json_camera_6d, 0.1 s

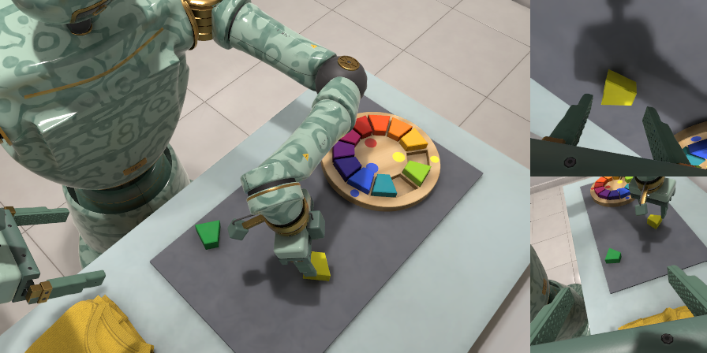R -256 94 646, 64 -1 77, 59 64 -49, 110. L 79 132 829, 33 56 76, 10 -83 56, 60. Base. Camera 1600, 0 -56 -83
{"right": {"position": [-0.256, 0.094, 0.646], "rotation": [0.486, -0.769, -0.416, 0.593, 0.640, -0.490], "gripper": 0.110}, "left": {"position": [0.079, 0.132, 0.829], "rotation": [-0.938, 0.105, 0.331, 0.103, -0.825, 0.555], "gripper": 0.060}, "base": [0.000, 0.000, 0.000]}

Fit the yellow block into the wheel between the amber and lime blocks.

{"right": {"position": [-0.256, 0.094, 0.646], "rotation": [0.486, -0.769, -0.415, 0.593, 0.639, -0.490], "gripper": 0.110}, "left": {"position": [0.084, 0.139, 0.839], "rotation": [-0.938, 0.106, 0.330, 0.102, -0.825, 0.555], "gripper": 0.060}, "base": [0.000, 0.000, 0.000]}
